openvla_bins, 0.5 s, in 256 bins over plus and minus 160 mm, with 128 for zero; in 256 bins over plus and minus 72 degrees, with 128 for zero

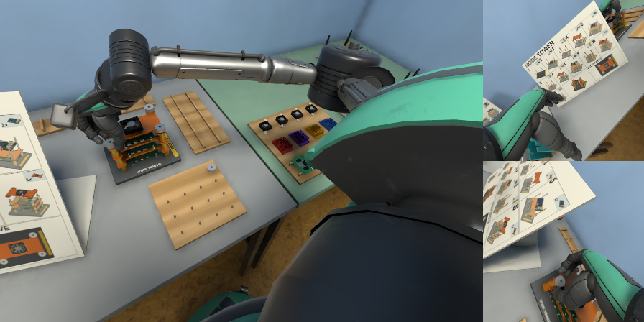R -268 -42 469, -11 61 79, -91 -38 17, 28, tips 17 25 124, 24 69 125, 6 69 125, -10 42 60, -22 40 54. L -518 229 101, -9 62 78, 29 76 -58, 96, tips 15 12 123, 21 -106 124, 4 -106 125, -13 -107 122, -28 -104 102. Base. Head -46 46. Camera 483, 9 -62 -78

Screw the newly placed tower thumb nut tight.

128 128 128 128 127 127 48 128 133 128 128 122 128 128 121 129 128 128 129 128 128 129 128 128 128 128 128 128 255 128 128 128 128 128 128 128 128 128 128 128 128 128 128 128 128 128 128 128 128
